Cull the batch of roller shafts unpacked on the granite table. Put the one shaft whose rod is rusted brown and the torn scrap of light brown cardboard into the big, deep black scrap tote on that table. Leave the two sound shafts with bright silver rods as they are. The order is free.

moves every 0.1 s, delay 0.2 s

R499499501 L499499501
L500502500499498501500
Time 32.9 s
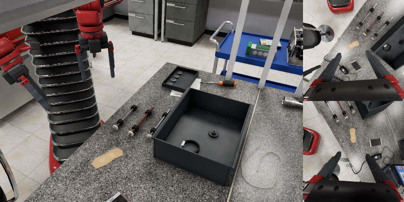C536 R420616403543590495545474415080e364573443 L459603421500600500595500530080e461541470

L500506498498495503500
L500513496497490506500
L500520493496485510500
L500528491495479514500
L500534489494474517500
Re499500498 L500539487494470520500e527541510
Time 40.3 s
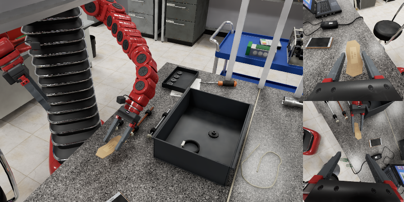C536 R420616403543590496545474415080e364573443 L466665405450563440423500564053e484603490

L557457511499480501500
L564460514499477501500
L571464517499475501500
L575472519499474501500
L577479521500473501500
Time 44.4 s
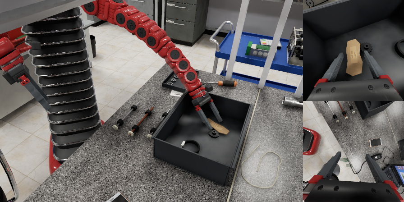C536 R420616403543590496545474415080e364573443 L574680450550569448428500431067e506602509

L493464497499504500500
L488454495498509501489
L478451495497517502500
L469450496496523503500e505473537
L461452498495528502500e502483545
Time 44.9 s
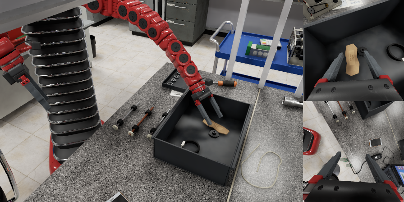C536 R420616403543590496545474415080e364573443 L572671449547569445425499434066e508593511

L453457501494532502500e500493547
L448460504493534501500
L443462506492535500500
L439465508492535499500
L434470511492536498500
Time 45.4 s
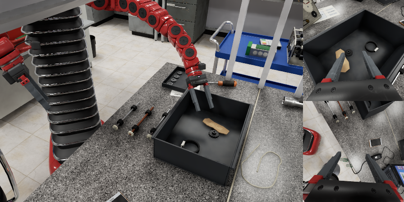C536 R420616403543590496545474414080e364573443 L557655448523566428407495465056e508585525

L430473513492536497500
L434480513493534497500
L444487511494527498500
Re500501499 L454493507495521499500e501498506
Re500502499 L464497506496516499500e506482498
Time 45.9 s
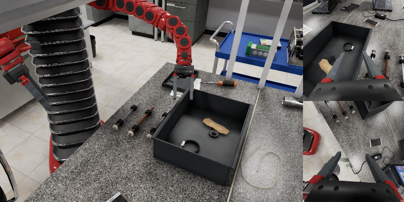C536 R420616403543590496545474415080e364573443 L533646452492560420400497508056e505586539

L471500506497513499500e510472490
L476501507498511499500e509469486
L477501508499510499500e507470481
L467510508500511498500e503477473
L455523510501513498500e498485468
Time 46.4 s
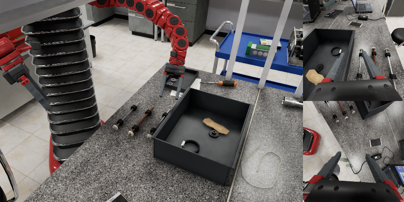C536 R420616403543590496545474415080e364573443 L519646455476556421404499528056e505581539

L447536510502513498500e494497466
L447544509503511498500e491507468
L452545508505508498500e490513471
L459543507505506498500e491516476
L467536506505504498500
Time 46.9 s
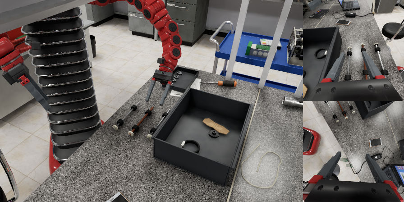C536 R420616403543590496545474415080e364573443 L503657458466557425409500541056e504577530

L475528503504503498500
L483518502
L490510502
hold
hold
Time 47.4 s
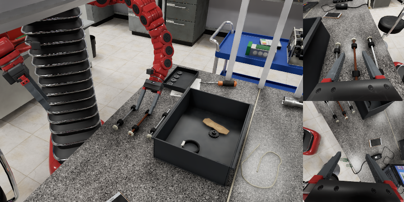C536 R420616403543590495545474415080e364573443 L493669459464561429411500545056e501583525

hold
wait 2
L496502497500500500476
L494507494
L493514492
L494520492
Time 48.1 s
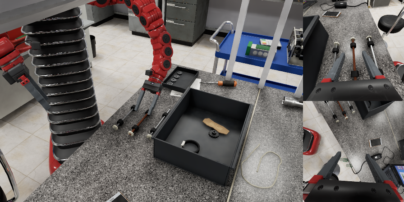C536 R420616403543590495545474415080e364573443 L492671459464562430411500545049e500583524

L497521495e504523503
L497521497e503524505
L499517500e501520508
L500512500e501517506
hold
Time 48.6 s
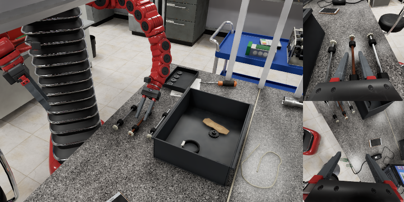C536 R420616403543590495545474415080e364573443 L490679456464562430411499546032e502592525

hold
hold
L499500501500500499468
hold
hold
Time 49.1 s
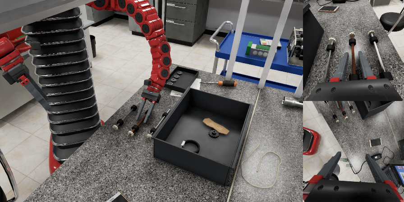C536 R420616403543590496545474415080e364573443 L490681456464562430411500546032e502595526

L499499501500500500500
hold
hold
L499497501
L499491501
L499483500
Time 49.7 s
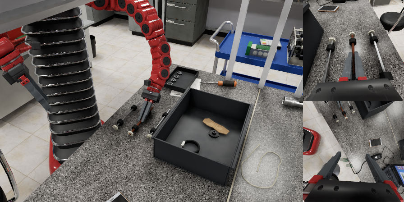C536 R420616403543590496545474415080e364573443 L490681456464562430411500546007e502595526

L501471499
L504463499499499501500e496469492
L507461496e498468489
L510464495498498502500e501472488
L509474494e503481490
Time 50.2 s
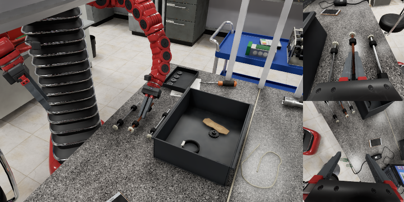C536 R420616403543590496545474415080e364573443 L491673456465562430411500545007e500589525

Le503490494
hold
L499496499499500500500
hold
hold
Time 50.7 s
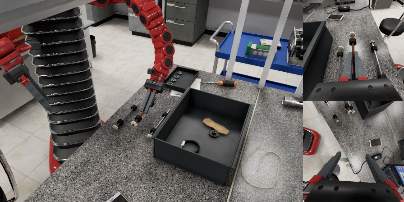C536 R420616403543590496545474415080e364573443 L494666455465560429410499544007e500581522

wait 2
L505491499499499501500
L512483495498498501500
L522472491497496502500e508489504
L530464486497493502500e507488507
L541457481496489502500e508486508
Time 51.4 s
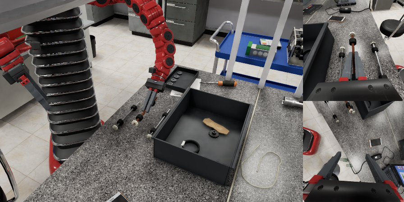C536 R420616403543590496545474415080e364573443 L496663454465559427410499543007e501581522

L550455477496485502500e509488508
L558458474497482501500e510488503
L565464471498478500500
L569475471500476499500e511493489
L570485471502474499500e510498483
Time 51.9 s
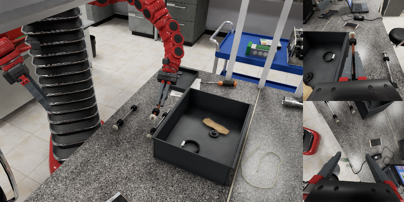C536 R420616403543590495545474415080e364573443 L513649445475556421404498528007e504575524

L569497473504473498500e508504479
L565508476505472498500e505510475
L560520479506471497500e502517468
L555530483507472497500
L547540486507473497500
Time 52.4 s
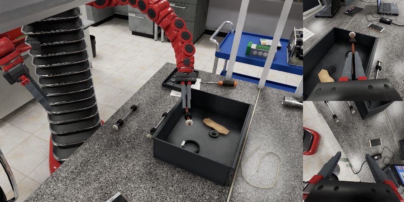C536 R420616403543590495545474415080e364573443 L541647434505560420400498493007e509575516

L539548490508474497500
L528553494507477497500
L519552497507481497500
L509549501505487498500
L503543503
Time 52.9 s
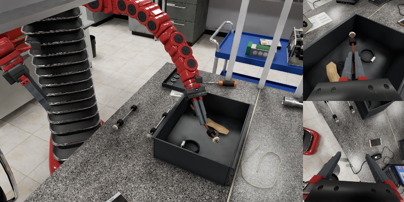C536 R420616403543590495545474415080e364573443 L556662429528565429406502465007e508583505

L499535505502495499500
L498526504
L498516504
hold
L498502503
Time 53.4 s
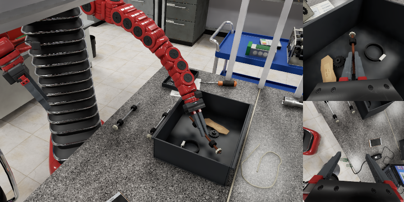C536 R420616403543590495545474415080e364573443 L558676429534567435410504457007e503597499

L498499502500500499500
hold
hold
hold
hold
L497497502
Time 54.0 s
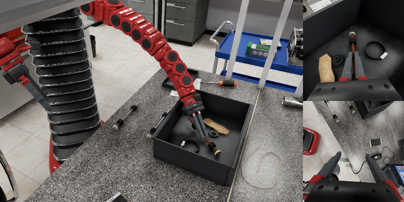C536 R420616403543590496545474414080e364573443 L558678429535567435410505456007e502601498

L496497502
hold
hold
L498496502
hold
hold
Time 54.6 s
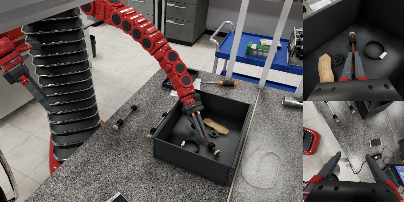C536 R420616403543590496545474415080e364573443 L557678430535567435410505456007e502600499

hold
L498498501500500500514
hold
hold
hold
hold
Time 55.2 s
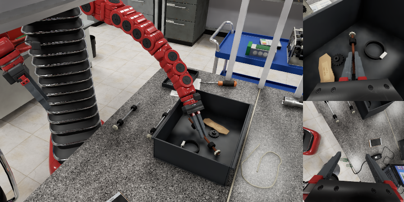C536 R420616403543590495545474415080e364573443 L557678430535567435410505456007e502600499

hold
hold
hold
L497493501
L497486501
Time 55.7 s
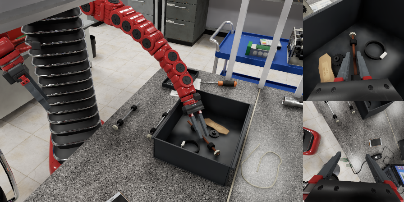C536 R420616403543590496545474415080e364573443 L557678430535567435410505456021e502600499

L498476501
L497467503
L495458504500501500500
L496445505499503500500
L494438509497506500540
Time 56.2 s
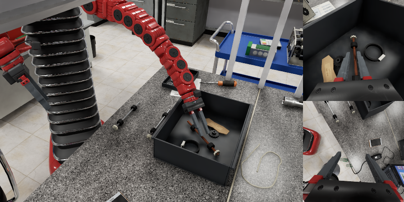C536 R420616403543590496545474415080e364573443 L557673429536567435410505456021e504594500

L492434511495509500540
L490436514493512501540
L488442515492513501540e504470536
L486452515492513501537
L488461515493511501500
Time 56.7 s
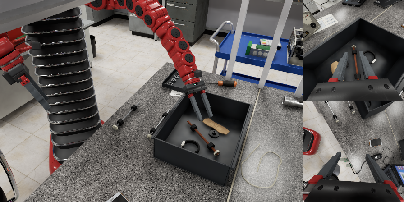C536 R420616403543590496545474415080e364573443 L556651431532564430408504462043e506576507

L488472511494509501500
hold
hold
hold
hold
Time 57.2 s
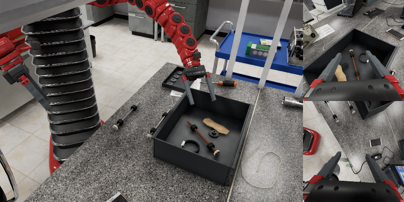C536 R420616403543590496545474415080e364573443 L552638436522558422404501474080e506570518

hold
L499497501500500500500
hold
hold
hold
